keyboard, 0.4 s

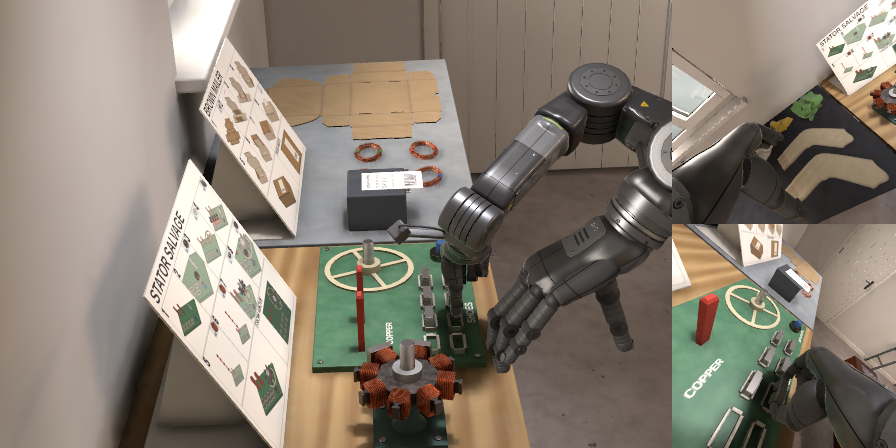R 138 885 1456, 0 100 0, 2 0 100, 18, tips 15 24 124, 15 69 125, 6 45 62, -10 42 56, -22 42 51. L 183 579 865, 1 100 0, 100 -1 2, 96, tips 15 12 123, 21 -106 124, 4 -106 125, -13 -107 122, -28 -104 102. Base. Camera 939, -2 45 89, 100 5 0

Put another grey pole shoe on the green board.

R> f2 x15
